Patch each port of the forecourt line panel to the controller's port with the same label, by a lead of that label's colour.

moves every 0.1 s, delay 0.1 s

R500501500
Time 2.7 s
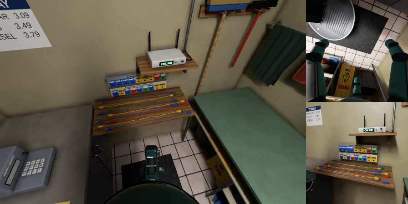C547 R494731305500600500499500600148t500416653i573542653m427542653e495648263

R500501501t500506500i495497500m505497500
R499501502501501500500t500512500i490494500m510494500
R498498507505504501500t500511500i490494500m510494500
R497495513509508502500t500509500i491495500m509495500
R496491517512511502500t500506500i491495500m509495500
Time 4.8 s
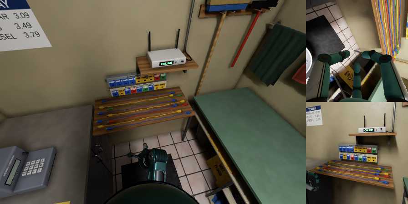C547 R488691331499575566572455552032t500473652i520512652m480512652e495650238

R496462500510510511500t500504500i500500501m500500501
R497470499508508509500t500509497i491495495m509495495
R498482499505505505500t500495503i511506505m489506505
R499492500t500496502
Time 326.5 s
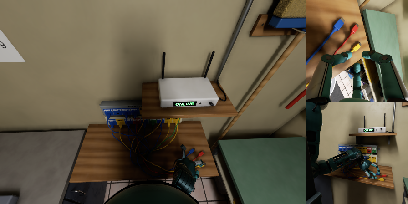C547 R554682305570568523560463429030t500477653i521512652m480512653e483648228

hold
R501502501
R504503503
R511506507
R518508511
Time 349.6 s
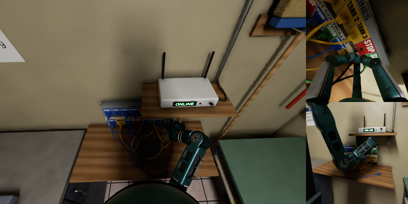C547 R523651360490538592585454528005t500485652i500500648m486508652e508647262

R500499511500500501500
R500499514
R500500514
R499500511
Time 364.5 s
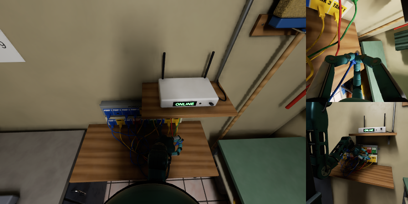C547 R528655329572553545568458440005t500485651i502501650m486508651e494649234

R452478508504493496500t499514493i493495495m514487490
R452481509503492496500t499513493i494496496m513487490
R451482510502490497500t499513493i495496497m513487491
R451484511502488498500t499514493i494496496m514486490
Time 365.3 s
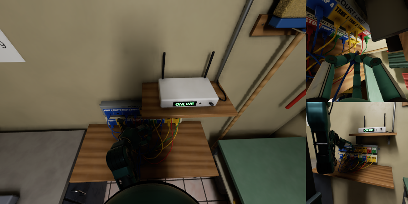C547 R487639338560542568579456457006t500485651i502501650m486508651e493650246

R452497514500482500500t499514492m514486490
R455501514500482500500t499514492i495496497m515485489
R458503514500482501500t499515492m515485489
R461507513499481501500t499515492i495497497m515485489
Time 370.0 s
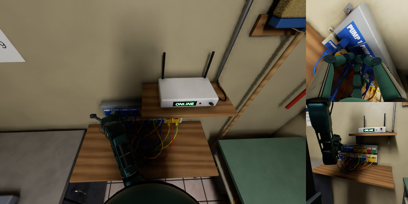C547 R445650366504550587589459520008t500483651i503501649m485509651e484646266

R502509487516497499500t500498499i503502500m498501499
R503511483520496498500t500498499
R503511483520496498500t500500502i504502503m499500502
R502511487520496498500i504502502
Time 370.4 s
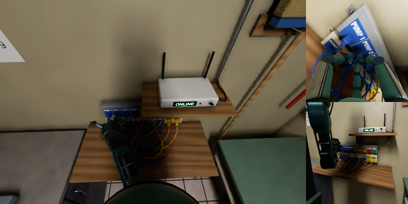C547 R445652362501534594588455515015t500481650i507504650m483510650e489649256

R502509492519496498500t500502502
R501505496513498499500t500505500m504498500
Rt500505500m504497500
Rt500505500m504497500
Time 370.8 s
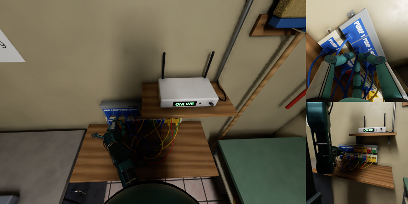C547 R446654358497510599586450507016t500483653i511506652m483510652e494650245

Rt500505500m504498500
Rt500505500m504497500
Rt500505500m504497500
Rt500505500m505497500
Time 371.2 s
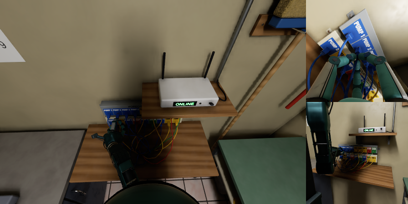C547 R446654358497509600587450507008t500490653i511506652m488507653e494650245

Rt500506500m505497500
Rt500506500m505497500
Rt500506499m506497499
Rm507496499
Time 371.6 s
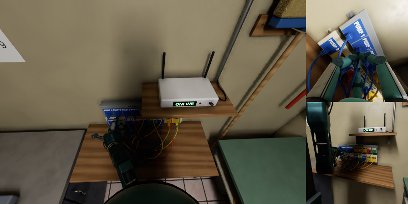C547 R446654358497509600587450507002t500495654i512507653m492504654e494650245

Rt500506497i495497498m507496496
Rt500514492i486492492m517490489
Rt500521487i478487485m525486480
Rt500523486i476486483m528484478
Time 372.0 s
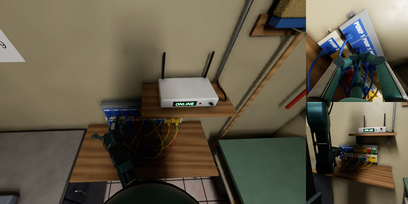C547 R446654358497509600587450507000t500496654i510506652m493504654e494650245

Rt500522486i478487484m527485479
Rt500516491i485491490m520488486
Rt500511494i491495495m514492491
Rt500508496i494497497m511494494
hold
Rt500510495i493496496m512493493
R497501502i492495496m514492492
R495501503t500511494i491495495m515492491
R495501506
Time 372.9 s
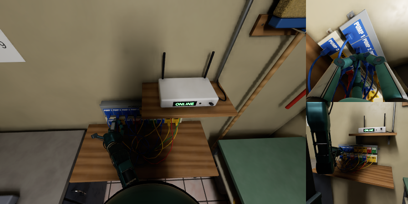C547 R445654358497509600587450507000t500496654i510506652m492504655e494650245

R497501510t500509496i494496497m511493494
R499501513
R500501516m511494493
R500501519
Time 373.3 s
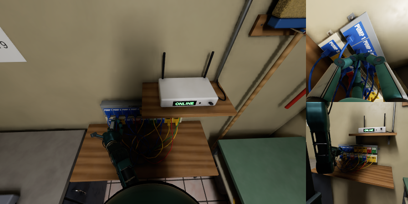C547 R444654361497509600586450507000t500497654i510506652m492504655e493650248

R500501521
hold
hold
R500500515
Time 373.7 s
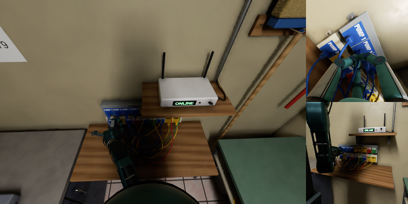C546 R444654363497509600586450507000t500497653i510506651m492504654e492650250

hold
R501500514t500508496m512493494
R501500509t500509495i492496497m513492493
R501501503m514492492
R501501500t500503497i496498498m508495494
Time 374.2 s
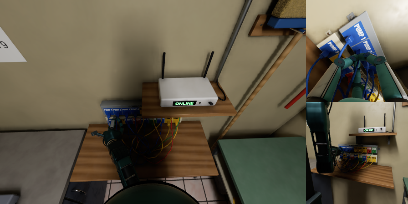C547 R444654362497509600586450507000t500497653i510506651m492505655e492650249

R501501498t500491499i503502500m498501497
R501500496t500484499i508505501m490505498
R500501494t500483499i510506502m489507499
R500501491t500486500
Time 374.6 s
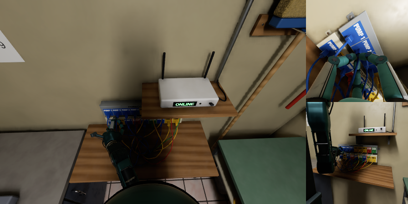C547 R444653359498509600587450507014t500485652i514508651m487507652e493650246

R501502487t500491500i503502501
R501500480m499501500
R501499476
R500498481
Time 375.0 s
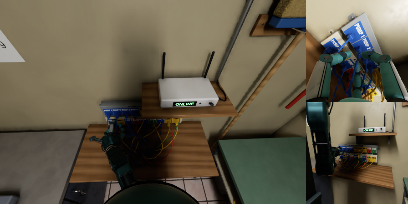C547 R444653353497509600587450507030t500474652i519511653m481511652e495650242

R500498488499500500500t500503501
R500494487496500500500t500504501
R500490481493500499500t500498500i505503500m495503500
R501485476490500499500t500491500i509505500m490506501
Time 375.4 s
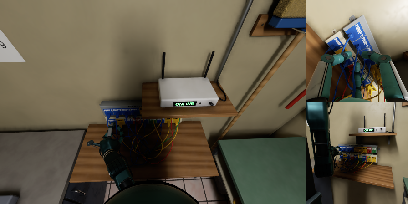C547 R445651346497513599586451509028t500477653i519511653m481511652e498650238

R502482473487500500500t500485500i513508500m486508501
R502481473487500500500t500484500i514508500m486508500
R501483475488500500500
R500489484492500499500
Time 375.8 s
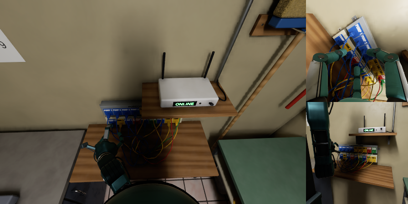C547 R445644335497529596586452517062t500460653i533519653m466519653e499650238

R500494492
Ri501501500
hold
hold
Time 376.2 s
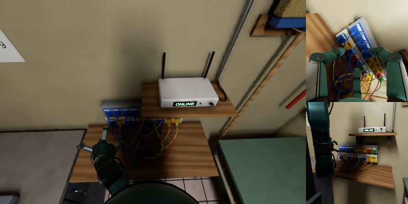C547 R445641332497534594586453520069t500456653i537521653m463521652e498650239

hold
hold
hold
hold
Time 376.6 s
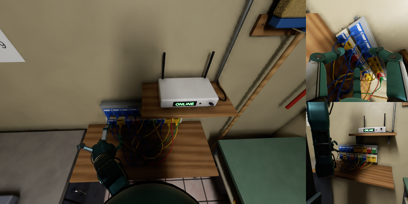C547 R445641332497534594586453520069t500456653i537521653m463521652e498650239

hold
hold
hold
hold
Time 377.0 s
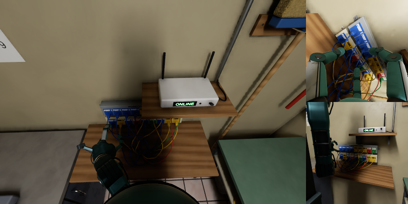C547 R445641332497534594586453520069t500456653i537521653m463521652e498650239

done
